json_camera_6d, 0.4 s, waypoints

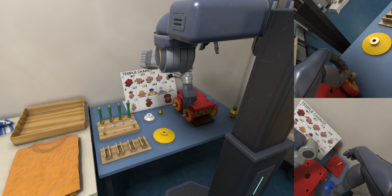R 366 -285 937, 2 87 49, -51 -42 75, 96, tips 15 -12 123, 21 106 124, 4 106 125, -13 107 122, -28 104 102. L 235 51 976, 0 87 50, -11 -49 86, 4, tips 15 -37 124, 23 -56 126, 6 -57 125, -10 -42 56, -22 -42 51. Base. Camera 625, -2 -87 -49
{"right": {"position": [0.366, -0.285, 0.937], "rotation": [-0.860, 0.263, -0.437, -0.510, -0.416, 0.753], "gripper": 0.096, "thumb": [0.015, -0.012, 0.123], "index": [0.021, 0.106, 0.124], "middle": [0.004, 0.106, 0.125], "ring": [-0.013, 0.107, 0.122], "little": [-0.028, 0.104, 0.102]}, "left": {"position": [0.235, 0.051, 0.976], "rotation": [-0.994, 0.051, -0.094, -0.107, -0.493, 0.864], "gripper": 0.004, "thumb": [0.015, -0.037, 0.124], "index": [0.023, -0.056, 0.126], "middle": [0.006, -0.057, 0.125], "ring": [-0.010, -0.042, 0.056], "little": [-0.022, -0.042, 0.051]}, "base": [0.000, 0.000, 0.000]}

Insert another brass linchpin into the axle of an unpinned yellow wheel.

{"right": {"position": [0.366, -0.285, 0.937], "rotation": [-0.860, 0.263, -0.437, -0.510, -0.417, 0.753], "gripper": 0.096, "thumb": [0.015, -0.012, 0.123], "index": [0.021, 0.106, 0.124], "middle": [0.004, 0.106, 0.125], "ring": [-0.013, 0.107, 0.122], "little": [-0.028, 0.104, 0.102]}, "left": {"position": [0.240, 0.058, 0.981], "rotation": [-0.994, 0.037, -0.102, -0.107, -0.493, 0.864], "gripper": 0.000, "thumb": [0.017, -0.053, 0.118], "index": [0.022, -0.048, 0.123], "middle": [0.006, -0.049, 0.122], "ring": [-0.010, -0.042, 0.057], "little": [-0.022, -0.042, 0.051]}, "base": [0.000, 0.000, 0.000]}
